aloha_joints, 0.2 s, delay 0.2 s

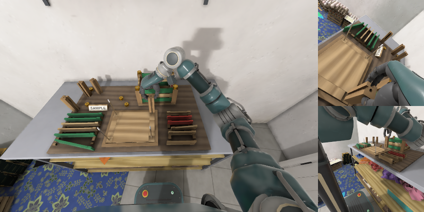R joints 62 24 -46 97 83 -90 -29, 509 29 975, 2 -1 -100, 1 100 -1, 25, tips 16 25 124, 25 66 125, 7 66 125, -10 43 56, -22 42 51. Torso joints 648. Base. Camera 130 -4 1364, 63 -1 -78, -2 -100 0
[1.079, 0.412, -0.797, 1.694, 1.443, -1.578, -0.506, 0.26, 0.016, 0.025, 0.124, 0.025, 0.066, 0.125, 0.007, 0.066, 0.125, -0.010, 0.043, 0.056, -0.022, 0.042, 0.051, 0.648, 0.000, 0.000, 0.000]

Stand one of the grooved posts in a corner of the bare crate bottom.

[1.020, 0.423, -0.826, 1.697, 1.392, -1.528, -0.548, 0.11, 0.017, 0.040, 0.121, 0.023, 0.059, 0.123, 0.006, 0.060, 0.122, -0.010, 0.043, 0.055, -0.022, 0.042, 0.051, 0.648, 0.000, 0.000, 0.000]
